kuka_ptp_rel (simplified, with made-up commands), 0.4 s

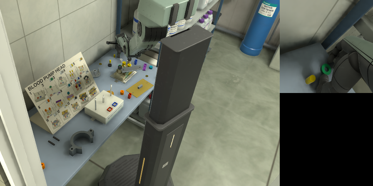R joints 27 38 37 -17 -39 28, 715 -350 -2, 2 -1 -100, 70 -71 2, 23, tips 22 27 129, 23 85 130, 8 52 90, -13 48 79. Torso joints 784. Base. Camera -660 805 1257, 51 -53 -68, -66 -75 10

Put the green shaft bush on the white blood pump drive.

PTP_REL {A1 -0.03, A2 0.17, A3 -0.68, A4 -0.20, A5 0.46, A6 0.27}
GRIP(14.3)
SET_thumb({thumb_x -1.0, thumb_y 3.0, thumb_z 0.0})
SET_index({index_x 0.3, index_y -6.8, index_z -0.2})
